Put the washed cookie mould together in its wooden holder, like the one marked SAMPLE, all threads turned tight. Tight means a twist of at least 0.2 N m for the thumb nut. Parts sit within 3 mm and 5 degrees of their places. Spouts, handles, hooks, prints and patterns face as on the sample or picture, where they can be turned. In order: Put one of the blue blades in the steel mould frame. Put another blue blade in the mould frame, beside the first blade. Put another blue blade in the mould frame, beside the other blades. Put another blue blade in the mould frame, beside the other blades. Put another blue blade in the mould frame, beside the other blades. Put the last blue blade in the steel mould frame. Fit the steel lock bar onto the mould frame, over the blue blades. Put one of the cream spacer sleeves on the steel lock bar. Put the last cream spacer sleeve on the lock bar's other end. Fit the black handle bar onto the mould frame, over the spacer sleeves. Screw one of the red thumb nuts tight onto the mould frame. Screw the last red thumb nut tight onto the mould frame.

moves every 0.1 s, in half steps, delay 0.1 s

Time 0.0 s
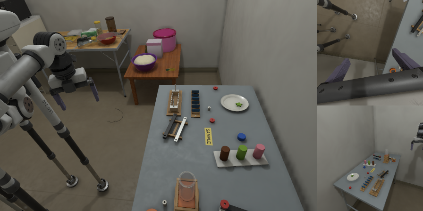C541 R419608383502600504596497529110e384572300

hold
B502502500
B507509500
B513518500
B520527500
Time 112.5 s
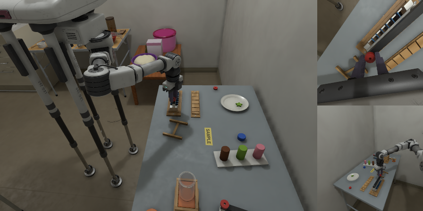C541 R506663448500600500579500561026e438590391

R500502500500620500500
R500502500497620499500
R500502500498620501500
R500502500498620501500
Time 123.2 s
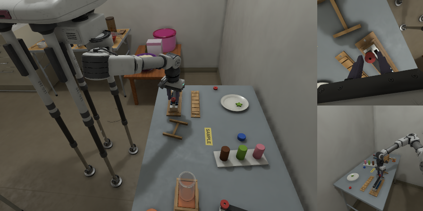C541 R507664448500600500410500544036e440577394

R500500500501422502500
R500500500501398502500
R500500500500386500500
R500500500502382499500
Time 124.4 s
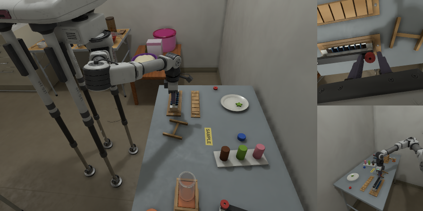C541 R507664448500600499514499401036e439587391

R500500500501382502500
R500500500501382502500e501518497
R500500500500382500500
R500500500502384499500
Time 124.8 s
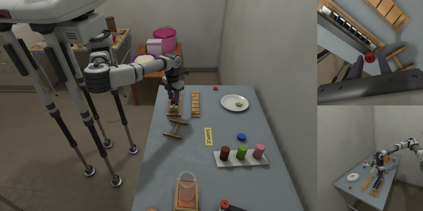C541 R506664448500600500587500452036e438590391

R500500500502382499500
R500500500501382502500
R500500500500382500500
R501500502500382500500
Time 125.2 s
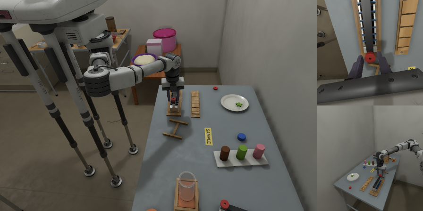C541 R506664448500600500595500530036e438592390

R500500500500382500500
R500500500501384502500
R500500500501384502500
R500500500502382499500
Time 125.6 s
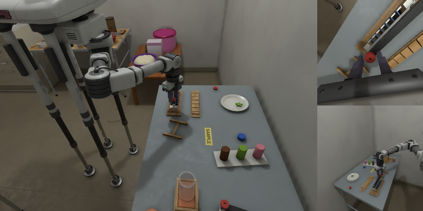C541 R507664448500600500544500590036e438593390

R500500500502382499500e496514497
R500500500500386500500
R500500500500400500500
R500500500500420500500
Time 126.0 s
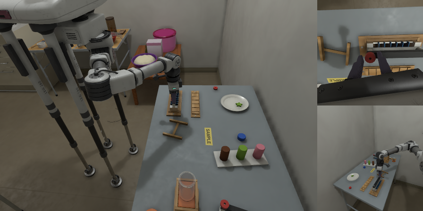C541 R507664448500600500468500595036e438596390

R500500500500454500500
R500500500500482500500
hold
hold
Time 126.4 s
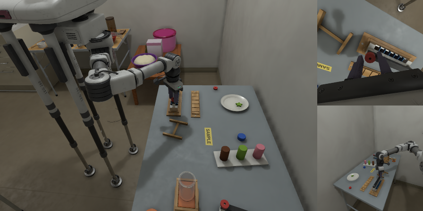C541 R506664448500600500449500586036e438596390

R500500500500502500464
hold
R500500500500502500500
R500500500500506500500
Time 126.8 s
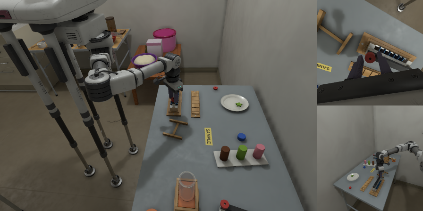C541 R506664448500600500450500587026e438596390

R500500500500526500500
R500500500500548500500
R500500500500578500500
R500500500498602501500e503496501
